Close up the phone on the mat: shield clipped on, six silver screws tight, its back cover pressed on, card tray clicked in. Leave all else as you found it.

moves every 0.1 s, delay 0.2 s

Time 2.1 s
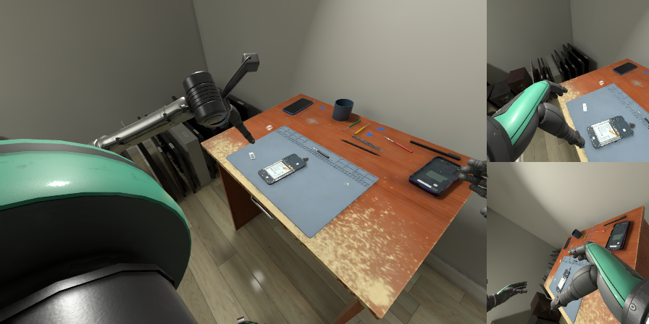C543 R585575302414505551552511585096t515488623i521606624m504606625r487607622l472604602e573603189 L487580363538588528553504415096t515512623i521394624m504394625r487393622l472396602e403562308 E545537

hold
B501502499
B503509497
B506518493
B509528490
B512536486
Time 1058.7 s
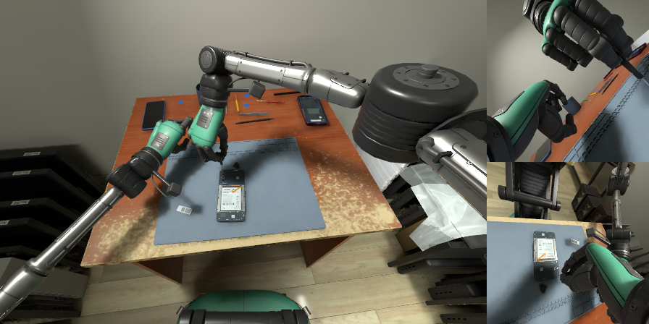C552 R487599332519598508445517418000t517538624i521550622m504548619r491533567l481534562e550536298 L463605355525564573463576446010t517471607i518435608m507456574r490459565l479460559e403586234 E500544

hold
R500500500500502500500
R500500500500503500500
R500500500500503500500
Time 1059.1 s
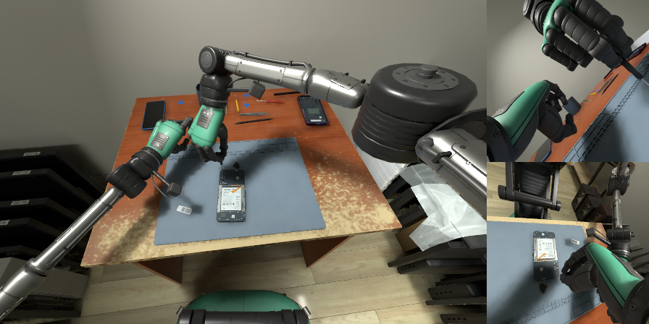C552 R487599332519598508444517419000t517538624i521550622m504548619r491533567l481534562e550536298 L463605355525564573463576446010t517471607i518435608m507456574r490459565l479460559e403586234 E500544

hold
hold
R500500500500502500500
R500499500500504500500
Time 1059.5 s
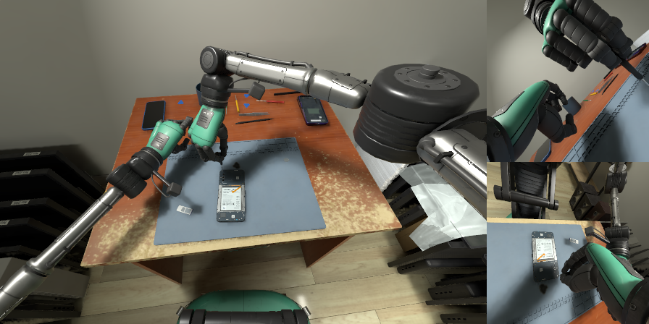C552 R487599332519598507443517420000t517538624i521550622m504548619r491533567l481534562e551536298 L463605355525564573463576446010t517471607i518435608m507456574r490459565l479460559e403586234 E500544

hold
hold
R500500499
hold
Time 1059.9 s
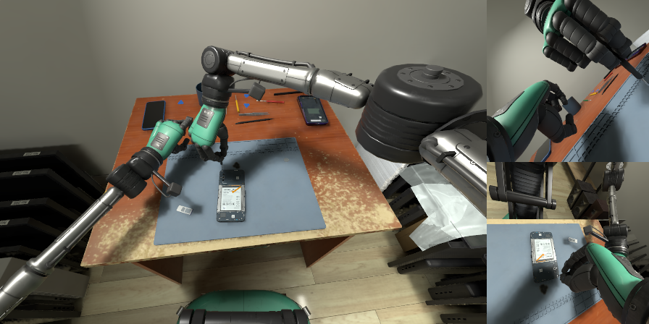C552 R487599332519598507440517422000t517538624i521550622m504548619r491533567l481534562e552536298 L463605355525564573463576446010t517471607i518435608m507456574r490459565l479460559e403586234 E500544

hold
R500500500500502500500
R500500500500503500500
R500500500500503500500
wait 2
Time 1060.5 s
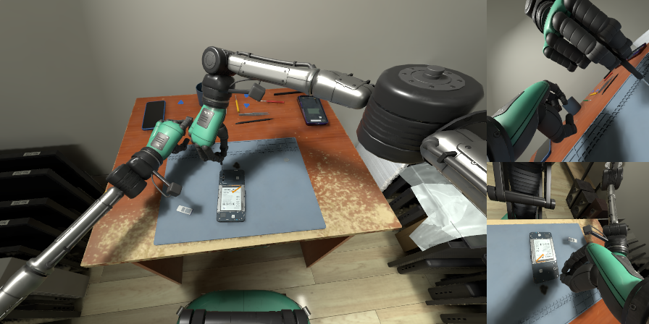C552 R487599332520598506438517424000t517538624i521550622m504548619r491533567l481534562e553536298 L463605355525564573463576446010t517471607i518435608m507456574r490459565l479460559e403586234 E500544

hold
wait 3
R501501500
hold
hold
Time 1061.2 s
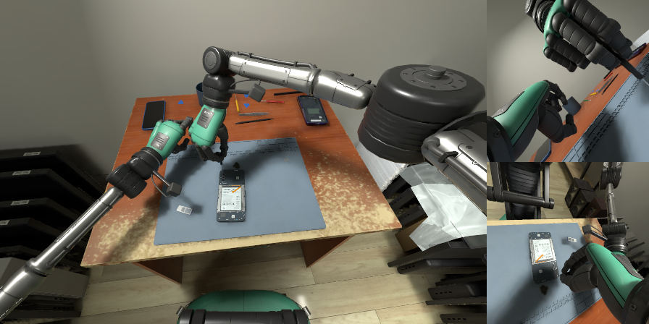C552 R487599332520598506437517424000t517538624i521550622m504548619r491533567l481534562e553536298 L463605355525564573463576446010t517471607i518435608m507456574r490459565l479460559e403586234 E500544

R500501500500504500500
R500501500500508500500
R500501501500512500500
R500501500500514500500
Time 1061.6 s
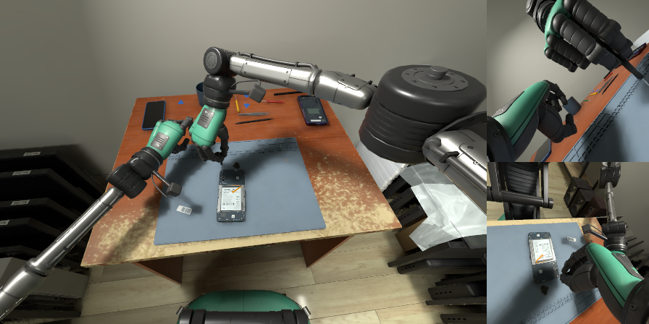C552 R487599332520598505432517429000t517538624i521550622m504548619r491533567l481534562e554537298 L463605355525564573463576446010t517471607i518435608m507456574r490459565l479460559e403586234 E500544

R499501500500515500500
R499500500500516500500
R500500500500516500500
R500501501500516500500
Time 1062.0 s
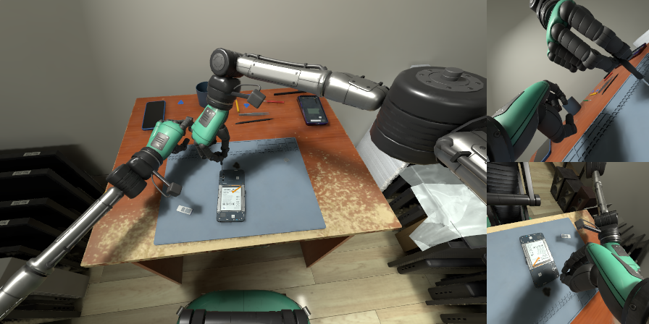C552 R487599332521598501420517442000t517538624i521550622m504548619r491533567l481534562e559537298 L463605355525564573463576446010t517471607i518435608m507456574r490459565l479460559e403586234 E500544

R500501501499516500500e512497499
R500500500499516500500
R500500500500516500500
R500501500500515500500
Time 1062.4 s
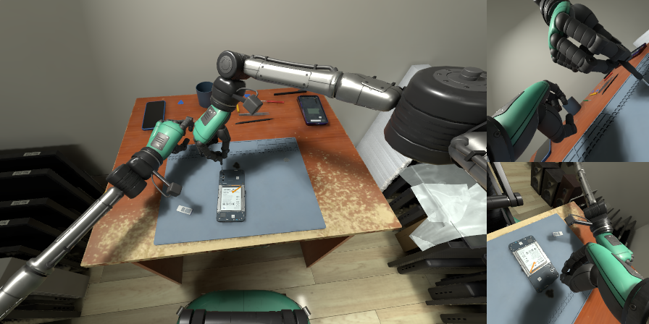C552 R487599332520598496410517461000t517538624i521550622m504548619r491533567l481534562e563536298 L463604355525564573463576446010t517471607i518435608m507456574r490459565l479460559e403586234 E500544

R500501501500515500500
R500500500500515500500
R500500500500513500500
R500500500500511500500
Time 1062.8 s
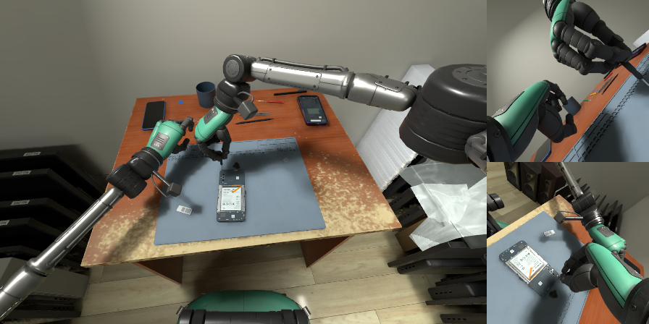C552 R487599331519598492403517481000t517538624i521550622m504548619r491533567l481534562e568536297 L463605355525564573463576446010t517471607i518435608m507456574r490459565l479460559e403586234 E500544

hold
hold
hold
R500501500500504500500
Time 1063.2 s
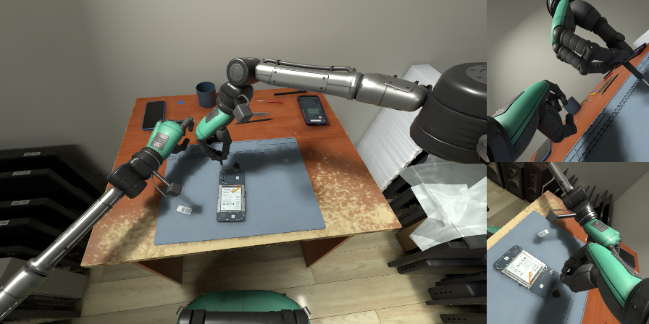C552 R487599331518598490402518490000t517538624i521550622m504548619r491533567l481534562e570535297 L463605355525564573463576446010t517471607i518435608m507456574r490459565l479460559e403586234 E500544

R500501500500509500500
R500501501500514500500e508493499
R500501501500517500500
R501500501500518500500
R501500500500518500500
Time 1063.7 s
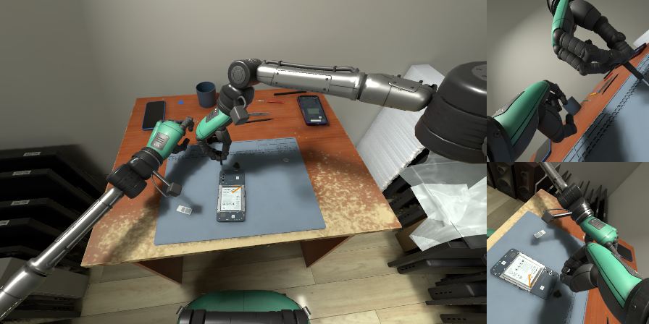C552 R486599332517598488402517504000t517538624i521550622m504548619r491533567l481534562e573533297 L463605355525564573463576446010t517471607i518435608m507456574r490459565l479460559e403586234 E500544

R500501500500519500500
R500501500500519500500
R500500500500518500500
R501501501500518500500e504489499
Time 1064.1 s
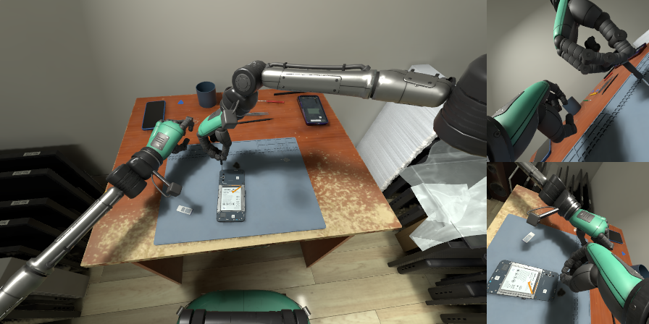C552 R486599331513598483407517532000t517538624i521550622m504548619r491533567l481534562e576531296 L463604355525564573463576446010t517471607i518435608m507456574r490459565l479460559e403586234 E500544

R500501501500518500500
R500500500500518500500
R500501500500518500500
R501501501500519499500
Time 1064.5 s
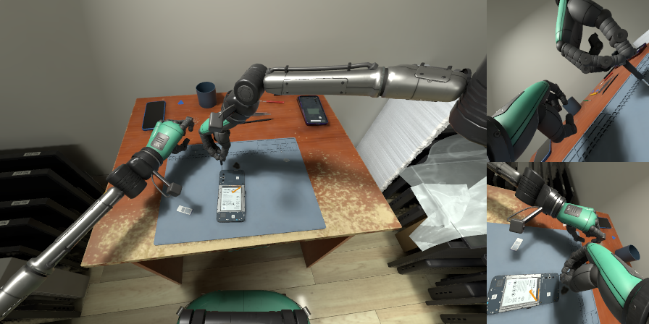C552 R486600332508598481416517552000t517538624i521550622m504548619r491533567l481534562e577527295 L463605355525564573463576446010t517471607i518435608m507456574r490459565l479460559e403586234 E500544

R501501501499519499500
R500500500500518500500
R500500500500518500500e498492500
R501500500500518500500
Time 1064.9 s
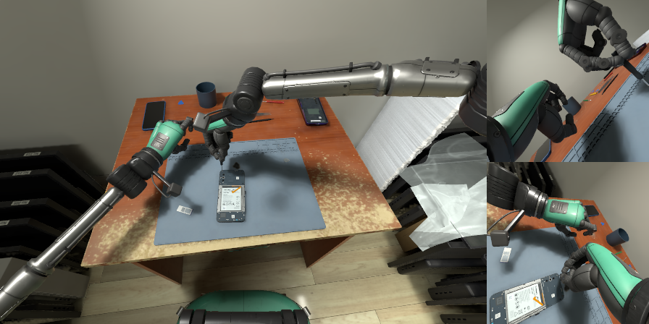C552 R486600332504598479433518572000t517538624i521550622m504548619r491533567l481534562e577524296 L463605355525564573463576446010t517471607i518435608m507456574r490459565l479460559e403586234 E500544

R501500500500519500500
R500501500500518500500
R500501500500515499500
R500501500500512499500
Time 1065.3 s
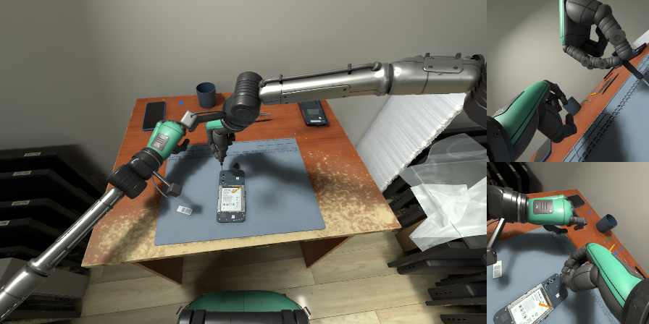C552 R486600332498598479453518586000t517538624i521550622m504548619r491533567l481534562e576523296 L463605356525564573463576446010t517471607i518435608m507456574r490459565l479460559e403586234 E500544

R500500500500507500500
hold
hold
R500501499499500500500
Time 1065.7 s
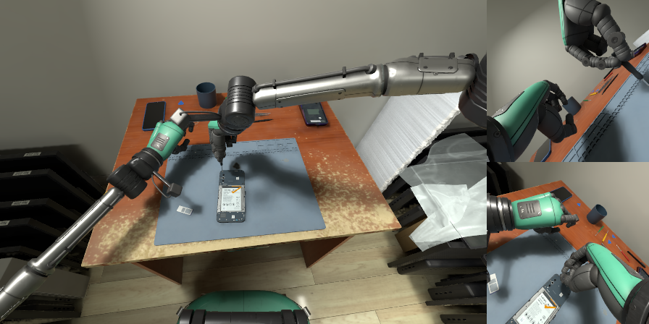C552 R486600332495598480466518592000t517538624i521550622m504548619r491533567l481534562e575522296 L463605356525564573463576446010t517471607i518435608m507456574r490459565l479460559e403586234 E500544

hold
hold
hold
R500500500500504500500
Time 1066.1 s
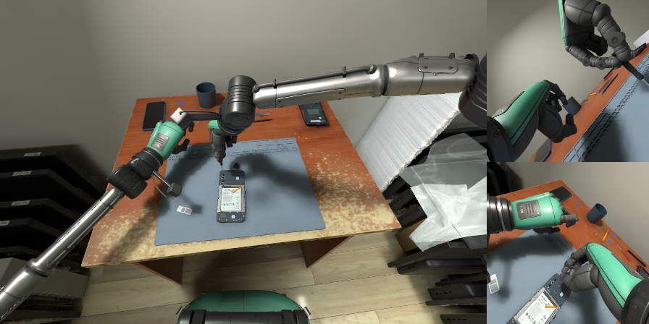C552 R486600332495598479466518592000t517538624i521550622m504548619r491533567l481534562e575522296 L463605356525564573463576446010t517471607i518435608m507456574r490459565l479460559e403586234 E500544

R500500500500509500500
R500500500500514500500e495495501
R501501500500517500500
R501501501500518499500
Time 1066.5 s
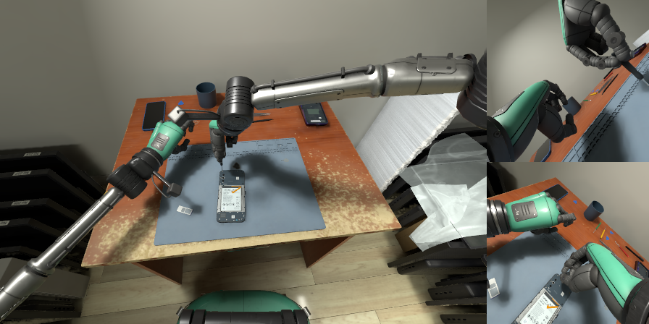C552 R486600332493598479476518595000t517538624i521550622m504548619r491533567l481534562e574522296 L463605356525564573463576446010t517471607i518435608m507456574r490459565l479460559e403586234 E500544

R501500501500519499500
R501500500500519500500
R501501500500519500500
R500501500500518500500
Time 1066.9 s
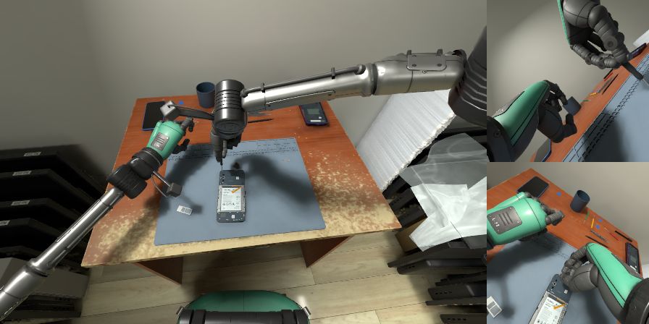C552 R486600333488598482501518598000t517538624i521550622m504548619r491533567l481534562e571522297 L463605356525564573463576446010t517471607i518435608m507456574r490459565l479460559e403586234 E500544

R500500500500518499500e488499502
R500500499500518499500
R500501500500519500500
R501501500500519500500
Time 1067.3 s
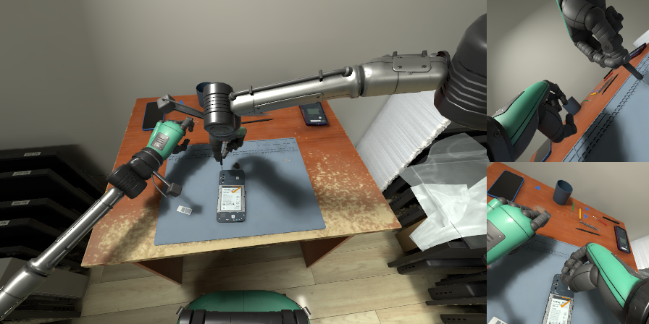C552 R486600333484598486529518594000t517538624i521550622m504548619r491533567l481534562e567522298 L463605356525564573463576446010t517471607i518435608m507456574r490459565l479460559e403586234 E500544

R501501499499518500500
R500500499499518500500
R500500500500518500500e487501501
R500501500500519500500
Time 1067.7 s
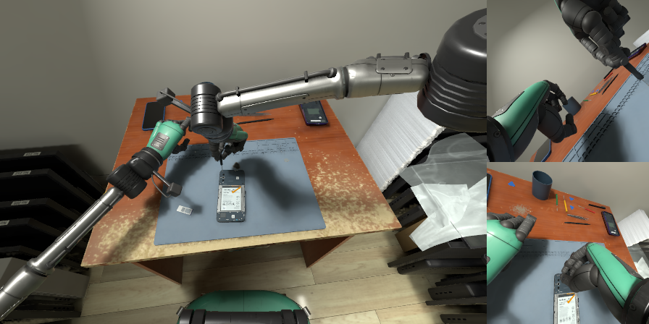C552 R487600333481598490553519583000t517538624i521550622m504548619r491533567l481534562e563523298 L463605355525564573463576446010t517471607i518435608m507456574r490459565l479460559e403586234 E500544

R500500500500519499500
R500500499499518500500
R500500499500518500500
R501500499500518500500
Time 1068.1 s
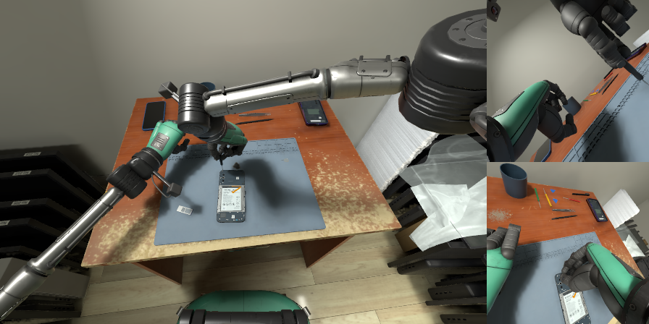C552 R487600333479598495570518569000t517538624i521550622m504548619r491533567l481534562e558525299 L463605356525564573463576446010t517471607i518435608m507456574r490459565l479460559e403586234 E500544

R500500499500519500500e487502500
R500500500499519500500
R500500500499518499500
R500500499500515500500
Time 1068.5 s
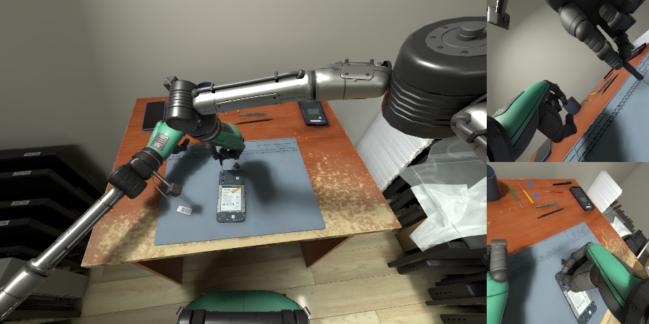C552 R487600333479598501586518548000t517538624i521550622m504548619r491533567l481534562e553526298 L463605355525564573463576446010t517471607i518435608m507456574r490459565l479460559e403586234 E500544

R500500499500512500500
R500500499500507500500
R500500500
hold
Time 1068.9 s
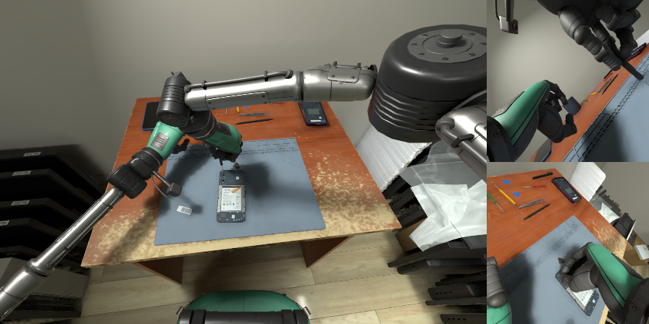C552 R487600333479598504593518533000t517538624i521550622m504548619r491533567l481534562e551528298 L463605355525564573463576446010t517471607i518435608m507456574r490459565l479460559e403586234 E500544

hold
hold
R501499500500501500500
R501498500
R501497500501498501500
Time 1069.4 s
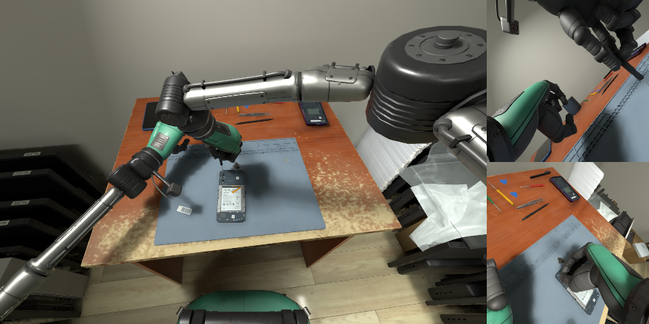C552 R487600333479598504593518533000t517538624i521550622m504548619r491533567l481534562e551528298 L463605355525564573463576446010t517471607i518435608m507456574r490459565l479460559e403586234 E500544

R500497500501492501500
R500498501500481500500
R499499501500469500500e517489500
R500499502500456500500
